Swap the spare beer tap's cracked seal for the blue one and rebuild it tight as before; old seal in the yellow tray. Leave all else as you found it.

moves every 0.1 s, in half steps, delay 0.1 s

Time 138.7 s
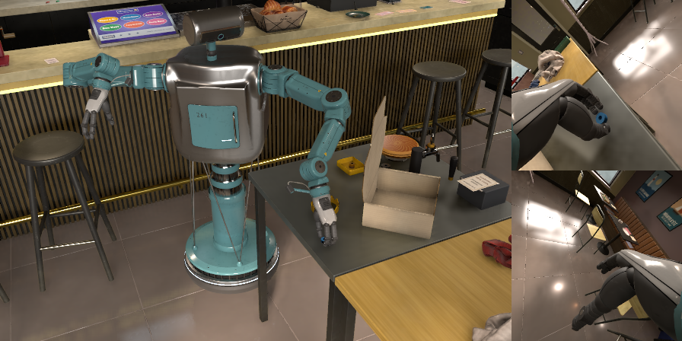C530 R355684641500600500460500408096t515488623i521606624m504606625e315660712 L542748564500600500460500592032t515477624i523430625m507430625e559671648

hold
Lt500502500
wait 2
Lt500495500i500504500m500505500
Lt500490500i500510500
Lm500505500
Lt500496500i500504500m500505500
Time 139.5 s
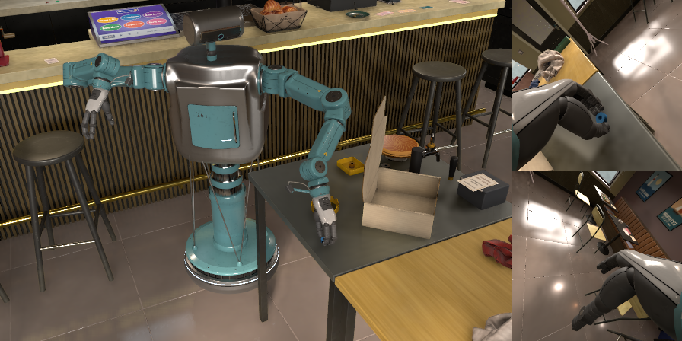C530 R355684641500600500460500408096t515488623i521606624m504606625e315660712 L542748564500600500460500592019t515470624i523437625m507435625e559671648

Lt500497500i500502500m500505500
Lt501495499i500502500m500503499
Lt501489497i499505499m499505498
Lt502484494i499507497m499507496
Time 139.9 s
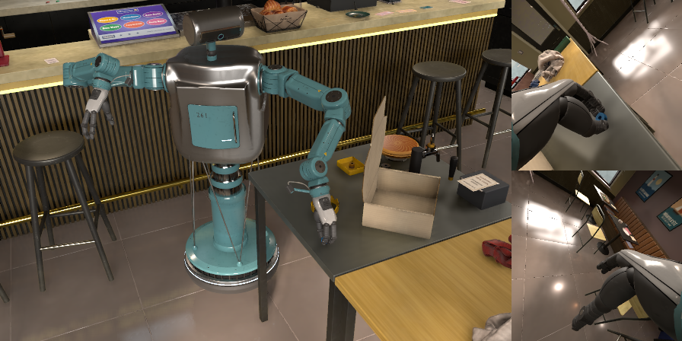C530 R355684641500600500460500408096t515488623i521606624m504606625e315660712 L542748564500600500460500592015t515468624i523440625m506437625e559671648

L500494500t501485495i499506498
L500480500t501488496m500507497
L500470500t500491498i500505499m500506498
L500468500
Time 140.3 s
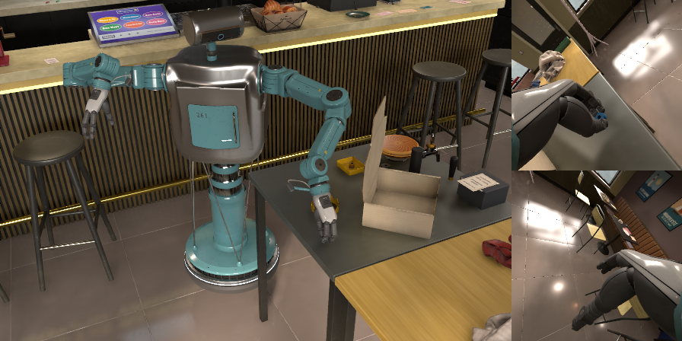C530 R355684641500600500460500408096t515488623i521606624m504606625e315660712 L542746564501600500460500592013t516466624i523440625m506437625e560670649

L500476500
Lt500490497
L500498500
hold
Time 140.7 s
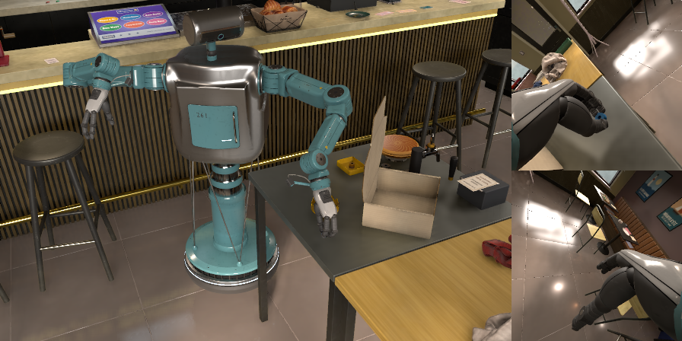C530 R355684641500600500460500408096t515488623i521606624m504606625e315660712 L542742564500600500460500592013t515467624i524441625m506437625e561669650

hold
L500482500
L500462502
L492434509500498502500
L480416519e515464517
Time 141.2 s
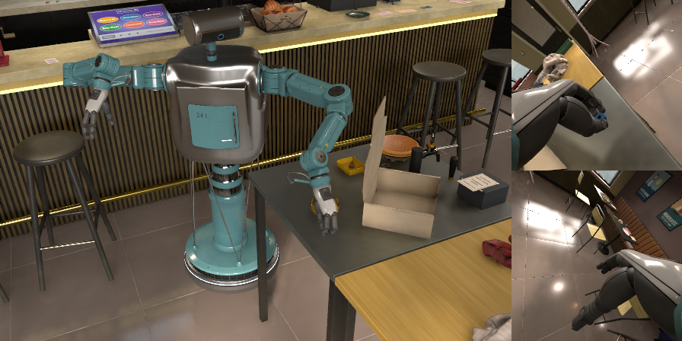C530 R355684641500600500460500408096t515488623i521606624m504606625e315660712 L542736564500600500460500592013t515467624i524441625m506437625e562666651

L461412538500496500500e516458521
L443424555500496500500t500488496
L429446568500496500500t500486495i498506498m500508497
L419464577502496500500t501485495
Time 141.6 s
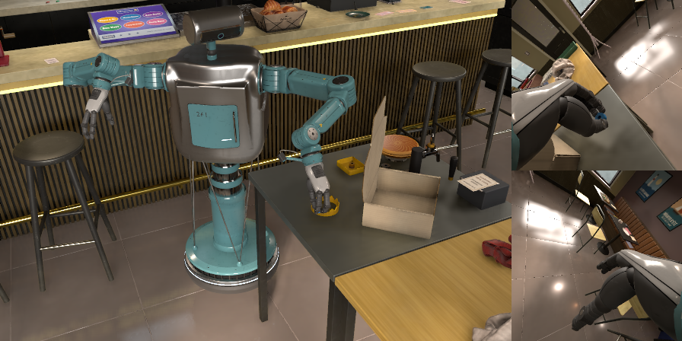C530 R355684641500600500460500408096t515488623i521606624m504606625e315659712 L535721571500600499458501591013t515467624i524441625m506437625e565660654

L414482582502496500500i498507498m500509497
L412494582502496500500
L409500579502496500500e476486475
L405502576502496500500e466486465
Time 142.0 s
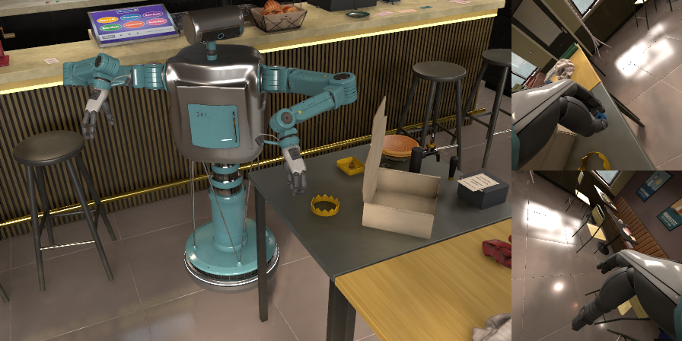C530 R355684641500600500460500408096t515488623i521606624m504606625e315659712 L518716588500600499455501590012t515466624i523441625m506437625e565658655

L400502569e449484454
L395502562502496500500t501487496i499506498m500508497e435484446
L392502556502496500500t500490497i499504498m500507497e419486441
L390500549t500489497i499505498e407494441
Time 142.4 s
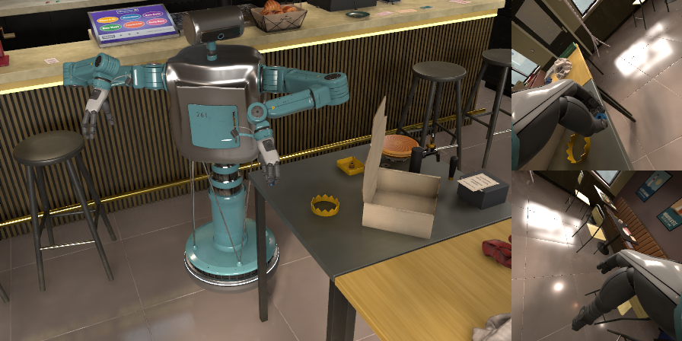C530 R355684641500600500460500408096t515488623i521606624m504606625e315659712 L497716602500600499453501588012t515466624i523441625m507437626e555655645

L387500541502498500500e394494444
L384500534502496500500t501487496m499508497e385496451
L383500528t501486495i499506498e377482463
L382502523500496500500e372480475
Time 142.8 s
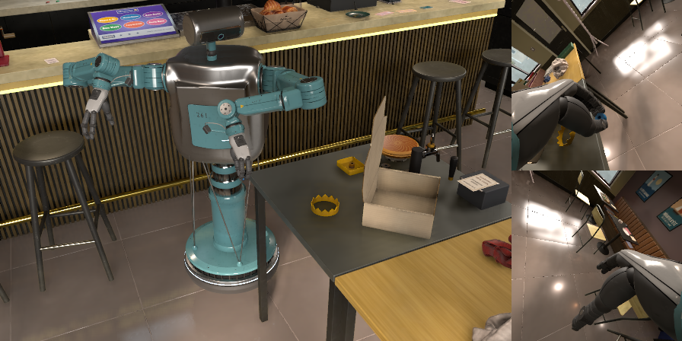C530 R355684641500600500460500408096t515488623i521606624m504606625e315660712 L471716612500600500451500587013t515467624i523441625m506437625e526653632

L381500517e368468490
L383500518500496502500e372476501
L389500517t501485495m500509496e387490508
L401502517
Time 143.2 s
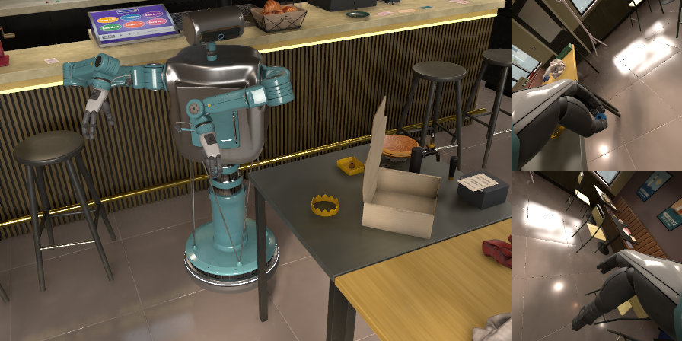C530 R355684641500600500460500408096t515488623i521606624m504606625e315660712 L449716615500600500449500586012t515466624i523441625m506437625e506648631

L433500512500500500500
L464498506
Lt501488496i499505498m499507497
L498500500500500502500t501491498i500504499m500506498
